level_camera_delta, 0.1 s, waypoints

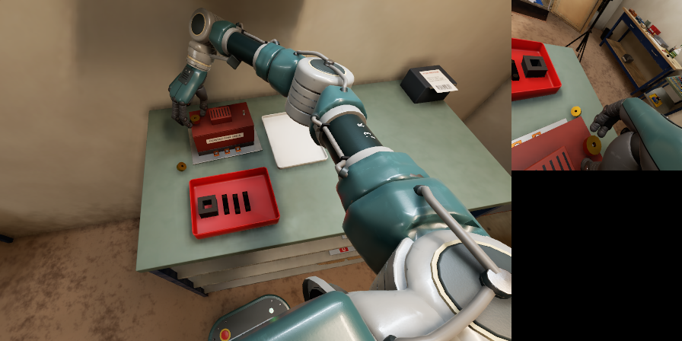R -171 484 484, -2 100 -2, -68 -2 -74, 37, tips 15 21 124, 23 73 125, 7 73 125, -10 40 66, -21 39 60. Base. Head -24 57. Camera 605, 0 84 54, 100 0 0

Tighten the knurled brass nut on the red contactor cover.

R502499501501496499501t500499500m500500500r500500500l500500500 B500500500 E502498
